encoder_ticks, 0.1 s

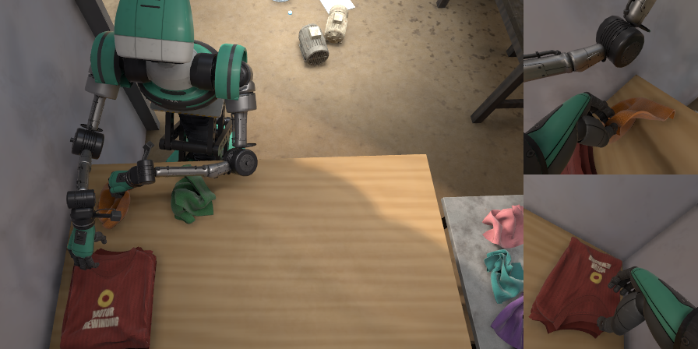R joints 66 13 -30 80 18 -93 31, 662 -129 1001, 2 0 -100, 100 -9 2, 57, tips 15 11 124, 21 83 126, 4 83 125, -13 83 122, -27 86 110. L joints 60 12 -52 101 69 -79 -20, 421 -122 960, 1 -10 -99, -3 99 -10, 0, tips 18 -46 121, 23 -62 126, 4 -60 125, -13 -55 122, -27 -57 109. Torso joints 239. Base. Camera 838 407 2176, -40 -5 -92, -13 99 0
2794,2193,1705,2954,2251,991,2396,57,15,11,124,21,83,126,4,83,125,-13,83,122,-27,86,110,2731,2187,1462,3197,2833,1144,1824,0,18,-46,121,23,-62,126,4,-60,125,-13,-55,122,-27,-57,109,239,0,0,2048

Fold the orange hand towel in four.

2794,2193,1705,2954,2251,991,2396,57,15,10,124,21,83,125,4,83,125,-13,83,122,-27,85,110,2759,2193,1490,3223,2841,1133,1885,0,18,-66,111,20,-43,118,4,-50,121,-13,-54,122,-27,-56,109,239,0,0,2048
